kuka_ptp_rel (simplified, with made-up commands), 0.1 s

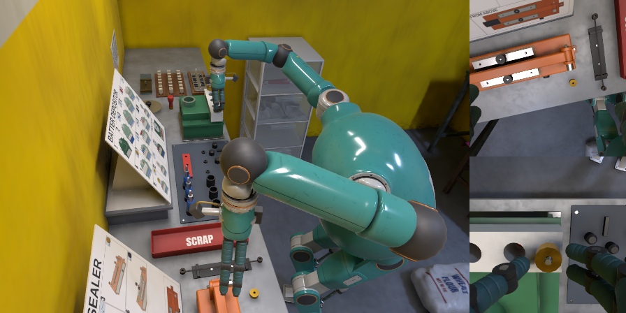R joints 111 85 -65 95 102 -102 -72, 520 -339 151, -1 -1 -100, -33 94 -1, 35, tips 0 -26 145, 12 25 147, -12 26 147. L joints 40 132 1 86 -50 104 -81, 394 464 301, 0 0 -100, 0 -100 0, 126, tips 0 75 145, 12 -74 147, -12 -74 147. Torso joints 377. Base. Camera 397 858 862, 2 -78 -63, -99 -8 7

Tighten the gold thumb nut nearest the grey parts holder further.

R: PTP_REL {A1 -0.31, A2 0.09, A3 -0.02, A4 0.26, A5 -0.09, A6 0.30, A7 -0.06}
R: GRIP(34.8)
